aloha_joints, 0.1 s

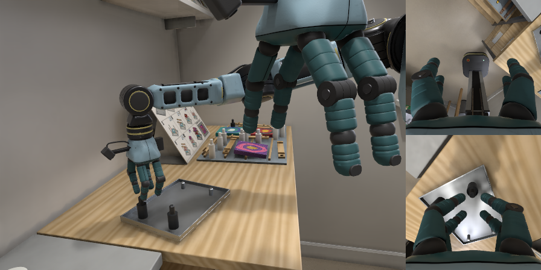R joints 67 39 -57 48 65 -91 81, 596 -394 75, 0 -1 -100, 24 -97 1, 25, tips 18 -21 131, 19 20 131, -19 20 131, -19 -21 131. L joints 107 17 -87 77 -76 101 -29, 498 40 303, 0 0 -100, 0 -100 0, 112, tips 19 66 131, 19 -66 131, -19 -66 131, -19 66 131. Torso joints 711. Base. Camera 667 241 372, -32 -91 -26, -94 35 -6
[1.871, 0.296, -1.526, 1.339, -1.320, 1.763, -0.498, 1.00, 0.019, 0.066, 0.131, 0.019, -0.066, 0.131, -0.019, -0.066, 0.131, -0.019, 0.066, 0.131, 1.173, 0.676, -1.002, 0.843, 1.131, -1.581, 1.407, 0.22, 0.018, -0.021, 0.131, 0.019, 0.020, 0.131, -0.019, 0.020, 0.131, -0.019, -0.021, 0.131, 0.711, 0.000, 0.000, 0.000]

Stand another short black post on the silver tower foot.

[1.871, 0.296, -1.526, 1.340, -1.320, 1.763, -0.496, 1.00, 0.019, 0.066, 0.131, 0.019, -0.066, 0.131, -0.019, -0.066, 0.131, -0.019, 0.066, 0.131, 1.135, 0.845, -0.958, 1.082, 1.183, -1.666, 1.417, 0.19, 0.018, -0.019, 0.130, 0.019, 0.017, 0.130, -0.019, 0.017, 0.130, -0.019, -0.018, 0.130, 0.711, 0.000, 0.000, 0.000]
